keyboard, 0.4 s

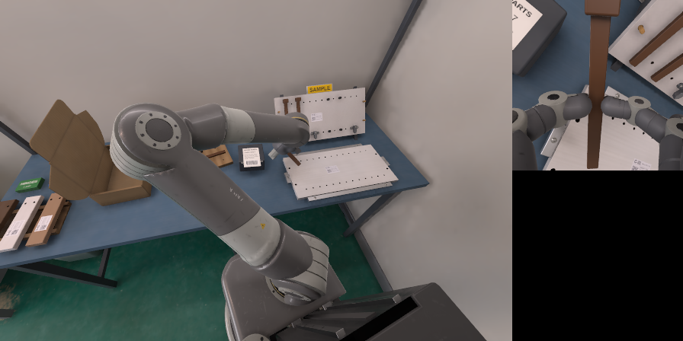R 119 612 601, 2 82 57, 74 -40 55, 9, tips 0 -18 158, 30 101 174, 0 14 159, -30 101 174. Base. Head -23 53. Camera 746, 0 79 61, 100 0 0

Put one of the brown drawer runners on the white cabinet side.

> d66 f21 s15 k10 e13 j4 x9 thumb 0 0 -1 middle 0 0 1
